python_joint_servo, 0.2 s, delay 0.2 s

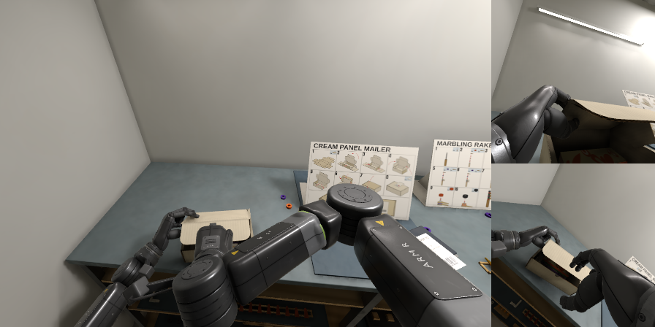R joints 78 1 -93 125 29 -113 105, 326 87 206, 24 3 -97, 96 11 24, 61, tips 15 9 124, 24 84 125, 6 85 126, -10 40 66, -21 39 59. L joints 1 29 -14 94 -22 23 94, 492 173 129, 53 -80 -28, -68 -20 -70, 3, tips 13 -39 123, 22 -55 124, 6 -58 124, -10 -43 56, -22 -42 51. Torso joints 381. Base. Head 0 35. Camera 78 2 651, 82 0 -57, 0 -100 0
right.servo_j([1.364, 0.023, -1.628, 2.177, 0.509, -1.968, 1.827])
right.gripper.move(0.061)
right.move_thumb(0.015, 0.009, 0.124)
right.move_index(0.024, 0.084, 0.125)
right.move_middle(0.006, 0.085, 0.126)
right.move_ring(-0.010, 0.040, 0.066)
right.move_little(-0.021, 0.039, 0.059)
left.servo_j([0.011, 0.510, -0.244, 1.635, -0.390, 0.401, 1.641])
left.gripper.move(0.003)
left.move_thumb(0.013, -0.039, 0.123)
left.move_index(0.022, -0.055, 0.124)
left.move_middle(0.006, -0.058, 0.124)
left.move_ring(-0.010, -0.043, 0.056)
left.move_little(-0.022, -0.042, 0.051)
torso.move(0.381)
base.move(0.000, 0.000, 0.000)
head.move(0.001, 0.609)

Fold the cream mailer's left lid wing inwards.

right.servo_j([1.365, 0.023, -1.628, 2.175, 0.510, -1.966, 1.825])
right.move_thumb(0.015, 0.008, 0.124)
right.move_middle(0.006, 0.084, 0.126)
left.servo_j([-0.001, 0.475, -0.220, 1.605, -0.396, 0.452, 1.596])
left.gripper.move(0.000)
left.move_thumb(0.014, -0.053, 0.117)
left.move_index(0.022, -0.047, 0.120)
left.move_middle(0.005, -0.046, 0.118)
left.move_little(-0.022, -0.041, 0.052)
